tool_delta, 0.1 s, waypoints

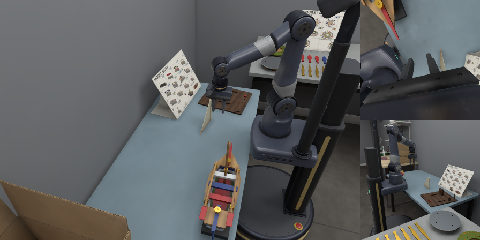R 149 764 991, 1 100 -2, -94 1 33, 35. Base. Camera 1788, -3 64 77, 100 4 0

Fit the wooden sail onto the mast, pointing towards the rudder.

R444522518499499504500 B500500500
